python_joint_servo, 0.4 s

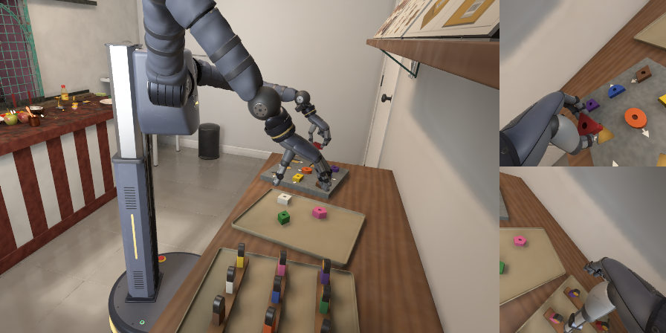R joints -5 140 -34 122 -26 3 156, 421 -451 263, 0 0 -100, 100 0 0, 96, tips 15 -12 123, 21 106 124, 4 106 125, -13 107 122, -28 104 102. L joints 71 45 -79 77 76 -48 2, 662 239 137, -1 0 -100, -87 49 1, 34, tips 15 -21 124, 25 -70 125, 5 -70 125, -10 -43 56, -22 -42 51. Torso joints 702. Base. Camera 237 -1157 597, 7 92 -39, 100 -6 5
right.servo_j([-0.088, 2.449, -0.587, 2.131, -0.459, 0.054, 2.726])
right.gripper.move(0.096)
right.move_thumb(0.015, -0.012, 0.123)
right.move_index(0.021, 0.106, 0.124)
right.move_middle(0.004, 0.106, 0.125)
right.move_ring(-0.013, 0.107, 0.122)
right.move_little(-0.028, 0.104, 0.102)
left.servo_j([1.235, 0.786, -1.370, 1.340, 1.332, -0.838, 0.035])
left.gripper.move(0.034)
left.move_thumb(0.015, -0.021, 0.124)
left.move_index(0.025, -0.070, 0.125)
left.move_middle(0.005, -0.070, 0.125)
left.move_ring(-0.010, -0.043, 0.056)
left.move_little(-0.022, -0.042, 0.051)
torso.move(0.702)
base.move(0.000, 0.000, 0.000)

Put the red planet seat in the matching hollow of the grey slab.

right.servo_j([-0.087, 2.448, -0.588, 2.131, -0.460, 0.054, 2.725])
left.servo_j([1.129, 0.743, -1.345, 1.196, 1.434, -0.744, -0.225])
left.gripper.move(0.020)
left.move_thumb(0.016, -0.042, 0.119)
left.move_index(0.023, -0.060, 0.122)
left.move_middle(0.005, -0.059, 0.121)
left.move_little(-0.021, -0.042, 0.051)
